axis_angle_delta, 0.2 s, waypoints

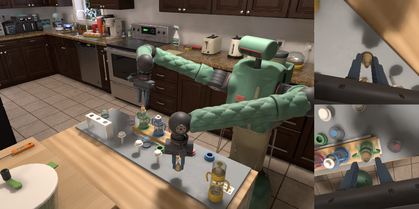R 736 -372 197, 14 0 -99, -1 -100 0, 38. L 913 -17 70, 0 0 -100, 49 -87 0, 22. Base. Camera 1521 376 721, -69 -57 -45, -63 77 -1

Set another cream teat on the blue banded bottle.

right position: -0.9 -0.7 0.4; rotation: -0.02 -1.00 -0.01 16.6; gripper: 5.8
left position: -4.6 -6.7 4.3; rotation: -0.64 -0.04 0.76 0.4; gripper: 1.7
base: -0.1 0.0 0.0
